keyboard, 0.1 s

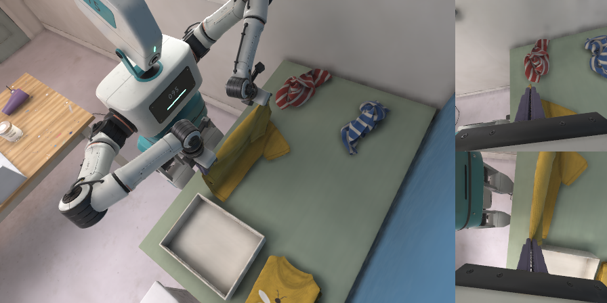R -248 824 414, -8 100 6, 80 10 -59, 3. L -16 822 713, 29 80 52, 80 9 -59, 3. Base. Camera 1004, -17 85 50, 98 20 0

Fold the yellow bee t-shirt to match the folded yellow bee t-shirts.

R> f4 s1 i1 j2 x1 L> d1 f4 s1 i1 j2 x3
